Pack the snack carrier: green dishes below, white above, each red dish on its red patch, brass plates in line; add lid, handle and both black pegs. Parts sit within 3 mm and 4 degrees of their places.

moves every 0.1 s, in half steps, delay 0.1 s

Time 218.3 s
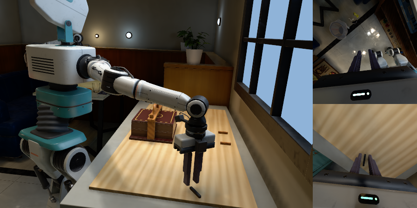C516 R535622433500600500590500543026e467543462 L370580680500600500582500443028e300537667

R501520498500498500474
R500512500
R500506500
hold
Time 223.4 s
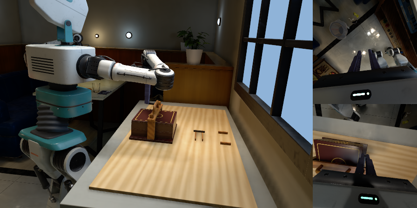C516 R491596589498600500515500599007e512548518 L370580680500600500582500443028e300537667

R500500500
hold
hold
hold
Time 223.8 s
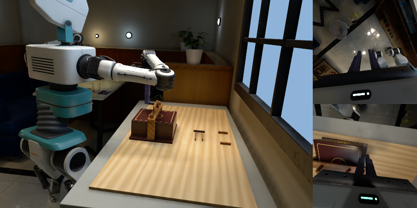C516 R491597589499600500516500599007e512548519 L370580680500600500582500443028e300537667

R497500500501500498500
R496500499
R496500499
hold
hold
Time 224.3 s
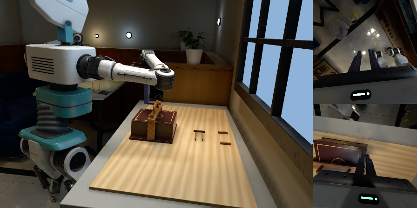C516 R491597589500600501516499599007e512548519 L370580680500600500582500443028e300537667

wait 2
R503500500498500499500
R506500499
R508500499
R511500499
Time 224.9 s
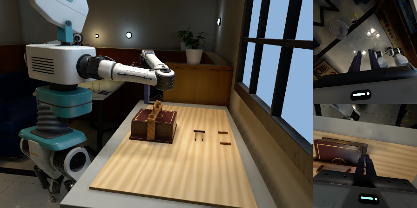C516 R491597588500600500516500599007e512549519 L370580680500600500582500443028e300537667

R514500498
R500500500
hold
hold
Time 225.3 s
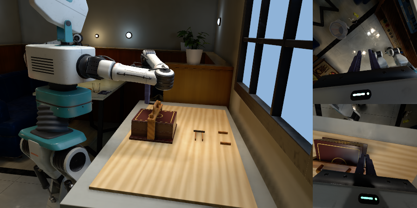C516 R491596588500600500516500599007e512548519 L370580680500600500582500443028e300537667

hold
hold
hold
R497500500499500502500
R495502504
